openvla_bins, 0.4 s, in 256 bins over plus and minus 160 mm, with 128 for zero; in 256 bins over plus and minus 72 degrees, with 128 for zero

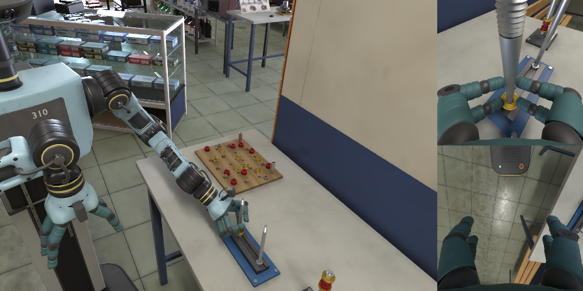R -269 182 619, -4 82 57, 74 -36 57, 112, tips 19 -66 131, 19 66 131, -19 66 131, -19 -66 131. L 79 251 940, 74 67 3, -43 50 -75, 12, tips 19 14 109, 19 -14 109, -19 -17 110, -19 17 110. Base. Camera 802, 3 -82 -57

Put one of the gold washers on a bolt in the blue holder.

128 128 128 128 128 128 255 128 128 128 128 128 128 128 128 128 128 128 128 128 133 132 128 128 128 80 128 137 129 128 119 129 128 117 128 128 139 128 128 128 128
